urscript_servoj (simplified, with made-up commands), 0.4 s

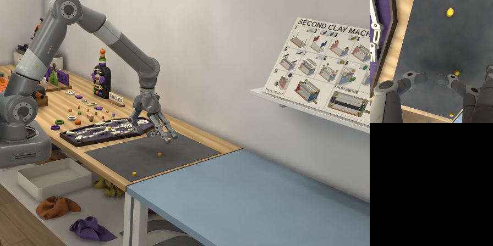R joints -8 23 -13 109 -8 58 34, 565 -24 67, 0 0 -100, 53 -85 0, 16, tips 0 -21 158, 30 124 157, 0 19 160, -30 124 157. Torso joints 646. Base. Camera -276 -1666 786, 50 80 -34, 86 -51 7
servoj([-0.1454, 0.4012, -0.2332, 1.8957, -0.1462, 1.0082, 0.5909])
rq_move(228)
set_thumb([0.000, -0.021, 0.158])
set_index([0.030, 0.124, 0.157])
set_middle([0.000, 0.019, 0.160])
set_ring([-0.030, 0.124, 0.157])
set_torso([0.646])
set_base([0.000, 0.000, 0.0000])

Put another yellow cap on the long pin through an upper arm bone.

servoj([0.0010, 0.5052, -0.2425, 1.7857, -0.1214, 1.0115, 0.4017])
set_index([0.030, 0.124, 0.158])
set_ring([-0.030, 0.123, 0.158])
set_base([0.000, 0.000, -0.0003])
